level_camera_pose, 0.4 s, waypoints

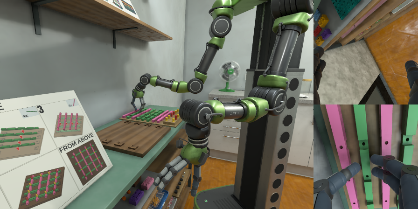R -140 289 1206, 0 100 0, 91 0 -41, 17, tips 0 -18 144, 12 16 146, -12 16 146. L 65 349 433, -46 86 -24, 76 51 39, 126, tips 0 75 145, 12 -74 147, -12 -74 147. Base. Camera 336, 0 21 98, 100 0 0
R465572552500600500591500459017t500500500i500500500m500500500 L516587358454586476576551539126t500500500i500500500m500500500 B500500500

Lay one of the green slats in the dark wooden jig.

R465573551499600500591501459018t500499501i500501501m500501501
